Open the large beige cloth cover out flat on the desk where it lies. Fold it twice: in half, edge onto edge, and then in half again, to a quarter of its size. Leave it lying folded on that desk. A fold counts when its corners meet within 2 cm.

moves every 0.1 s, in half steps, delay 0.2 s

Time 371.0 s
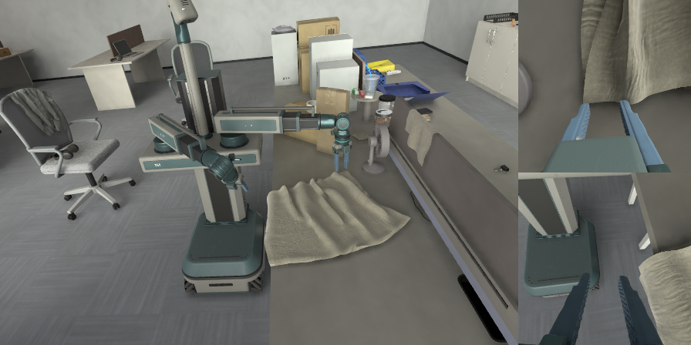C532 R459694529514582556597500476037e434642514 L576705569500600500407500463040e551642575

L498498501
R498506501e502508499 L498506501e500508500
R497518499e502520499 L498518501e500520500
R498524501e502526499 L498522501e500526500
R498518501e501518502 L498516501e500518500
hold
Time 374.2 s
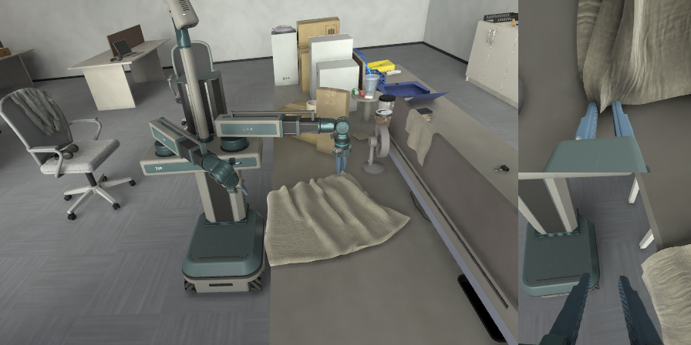C532 R458698529514582556597500476037e434647514 L576710569500600500407500463019e551647575

L501498502502500499494
L501498502502500499494
hold
hold
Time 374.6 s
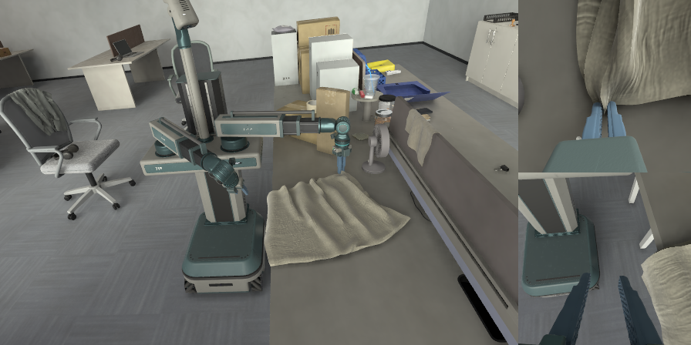C532 R458698529514582556597500476037e434647514 L576710569500600499407499463007e552647575

hold
L501498497494500496500
L504496494487500490500
L507494490480498485500
L509488485472498482490
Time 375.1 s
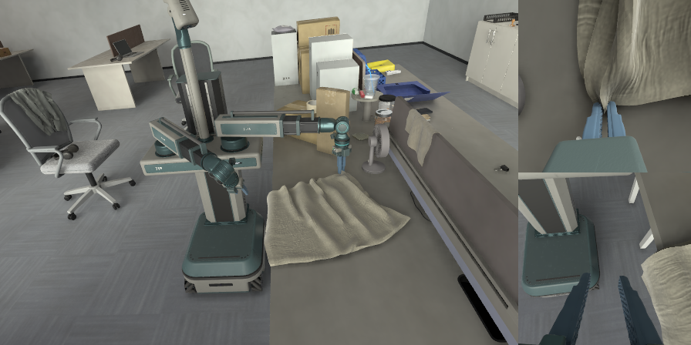C532 R458698529514582556597500476037e434647514 L576710569501600498407500463006e551647576

L509482485470498481500
R498498501 L507478486470498481500
L507472486470498482500
L510468487470498482500
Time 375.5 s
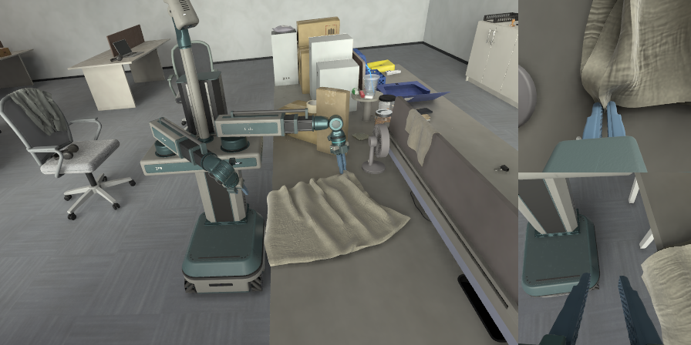C532 R458699529514582556597500476037e434647514 L578708566513597480408504461006e545647583

L510464487470498481500
L507458486470498481500
L507454486470500481500
L510452487470500482500
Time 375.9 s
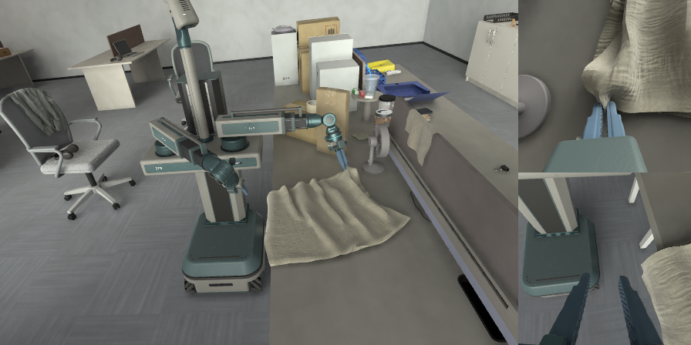C532 R458699529514582556597500476037e434647514 L580701562527586457409508458005e539647591

L509448485470498482500
L507444486470498482500
L505444487472498482500
L508446488476498484500
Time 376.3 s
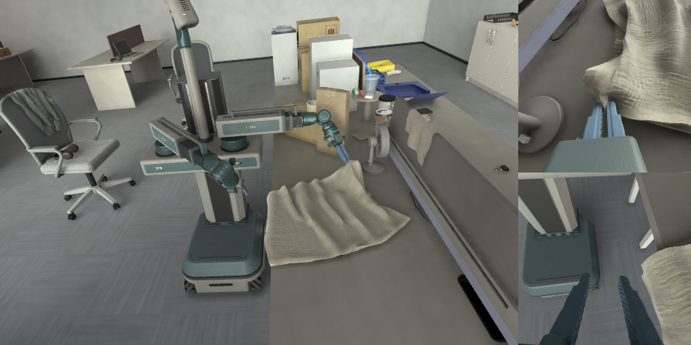C532 R458699529514582556597500476037e434647514 L583691559538570440411510455005e534647597

L505456491480500489500
L503466497485500491500
L501480497
hold
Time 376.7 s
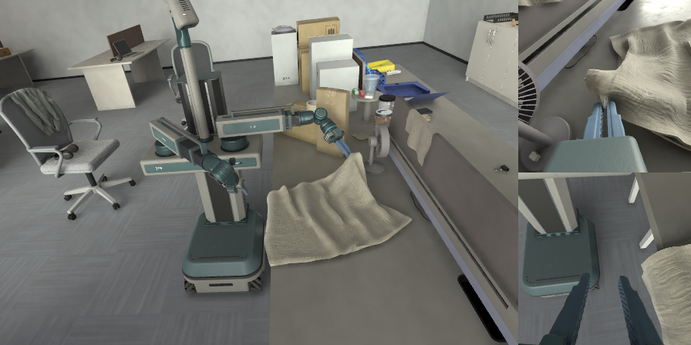C532 R458699529514582556597500476037e434647514 L584682557545555430412512453005e531647601

hold
L498496501
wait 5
L496508506505500502500
L492520512511500506500
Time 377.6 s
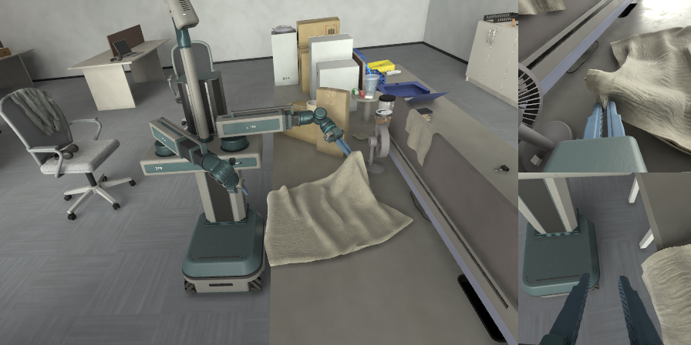C532 R458699529514582556597500476037e434647514 L584681557546553429413512453005e530647601

L488534518518500512500
L488546523525502513500
L487548525528502514500
L487548525529502516500
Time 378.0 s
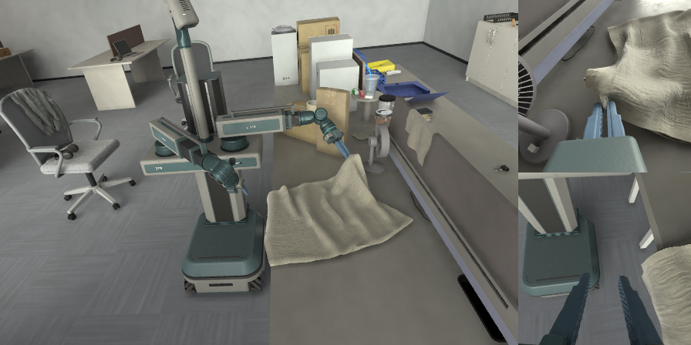C532 R458699529514582556597500476037e434647514 L583687560542563435412511454005e531647601

L488544523529502516500
L489540520529502516500
L491536519529500516500
L492534517527500517500
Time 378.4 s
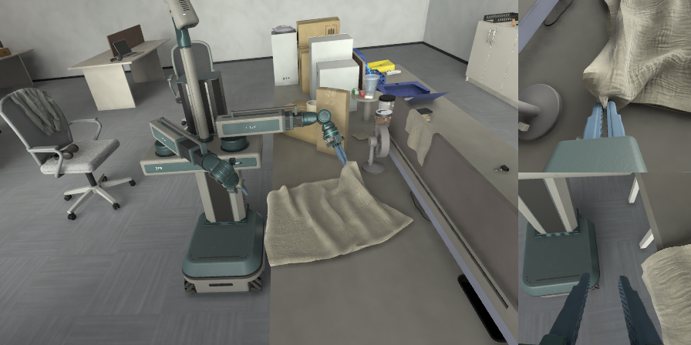C532 R458699529514582556597500476037e434647514 L581697564533580449410510458005e534647598

L493530514527502517500
L493526514527502517500
L492520512526502515500
L494514511523502514500
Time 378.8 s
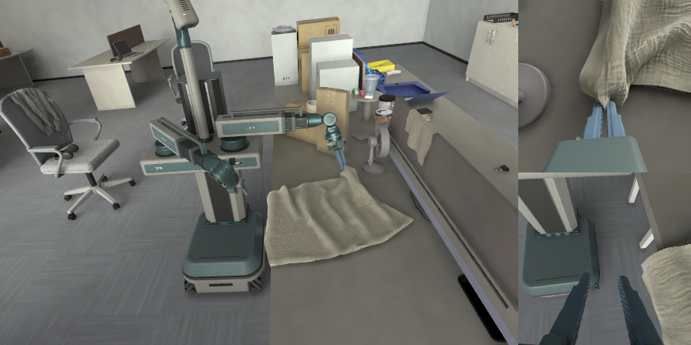C532 R458699529514582556597500476037e434647514 L579705568522592467408507461005e540647592

L497508508518500512500
L498504505512500508500
L497500503
hold
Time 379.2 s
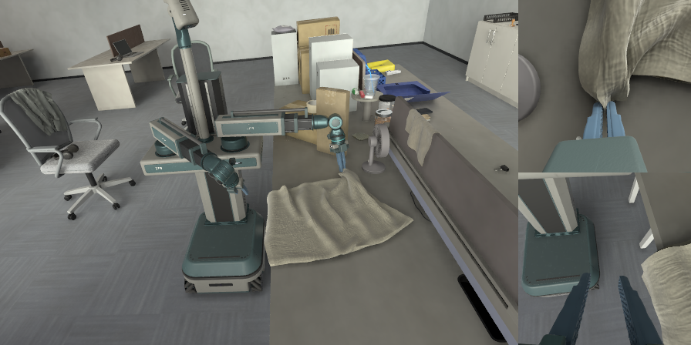C532 R458699529514582556597500476037e434647514 L578708570513597480408505462005e545647586

hold
hold
hold
L498496501500500500533
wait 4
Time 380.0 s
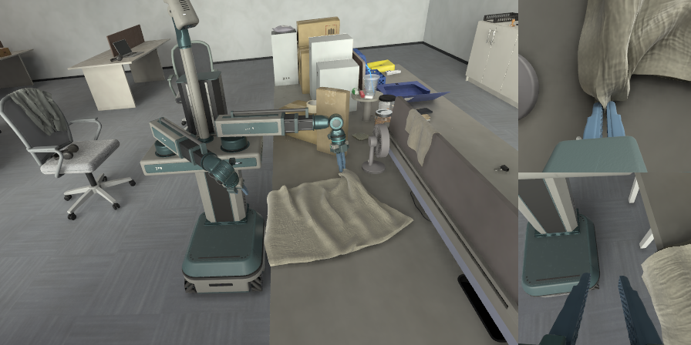C532 R458699529514582556597500476037e434647514 L578709570512598482407504462005e546647585

hold
hold
hold
hold
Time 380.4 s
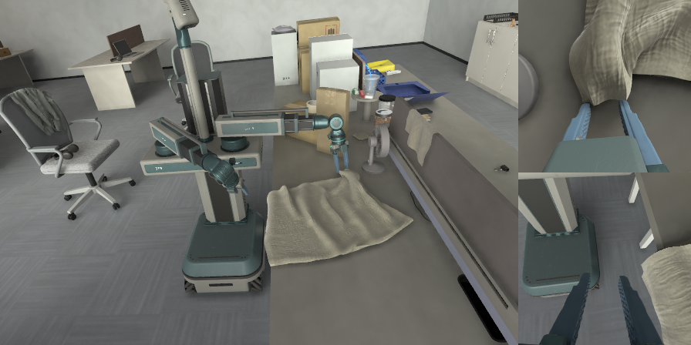C532 R458699529514582556597500476037e434647514 L578709570512598482407504462038e546647585

R498494501 L498494501
R498484501e502486499 L498484501e502486499
R498476501e502478499 L498476501e502478499
R498480501e502480499 L498478501e502480499
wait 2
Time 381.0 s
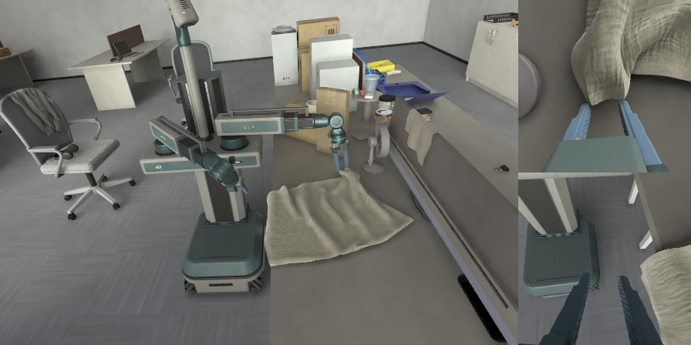C532 R458696529514582556597500476037e434645514 L578706570512598482407504462038e546645585

hold
hold
L501498502504496505500
L503500503508492508500
L506502504514486511500
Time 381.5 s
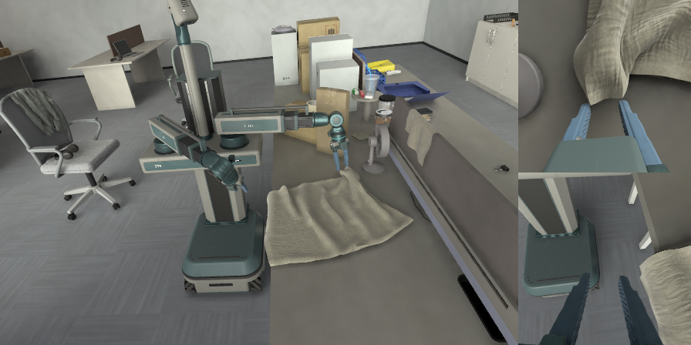C532 R458695529514582556597500476037e434644514 L578705570512598482407504462038e546644585

L506502504517482514500
L508500503520480515500
L506498504522480515500
L505496502519482513500
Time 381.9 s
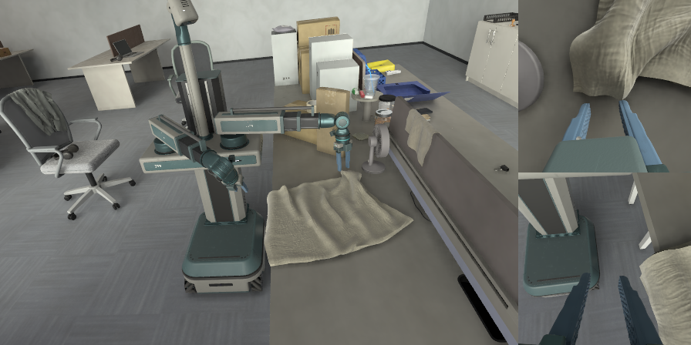C532 R458695529514582556597500476037e434644514 L580707571503600494412500452038e552644581

L505494502517484510500
L503492503514488507500
L501492502509492505500
L501494502503494503500
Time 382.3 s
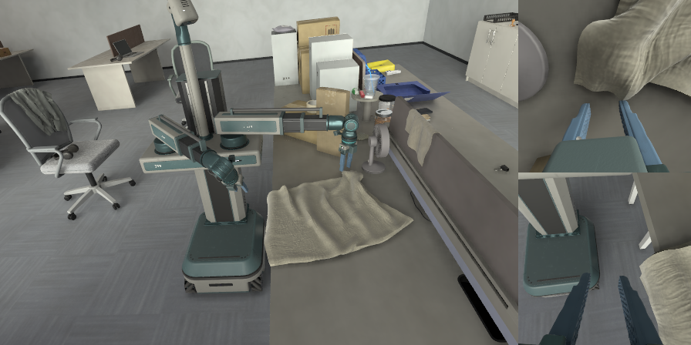C532 R458695529514582556597500476037e434644514 L581706571494599508419500441038e560644573

hold
L498496501500500500500
hold
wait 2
L503496503498494496500
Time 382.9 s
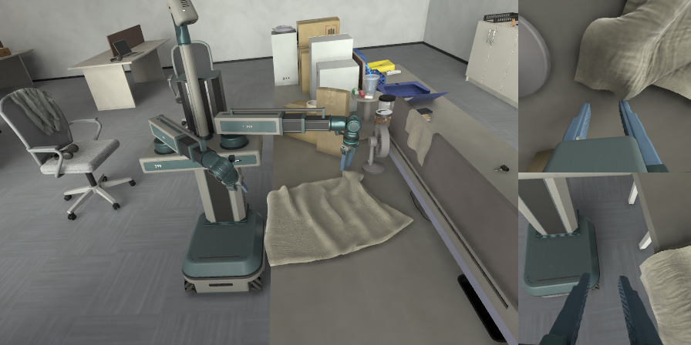C532 R458695529514582556597500476037e434644514 L582706571492599511421500439038e562644571

L509498505497486493500
L516498506493478490500
L521498508492472486500
L523498507489470485500
L520496506490470487500
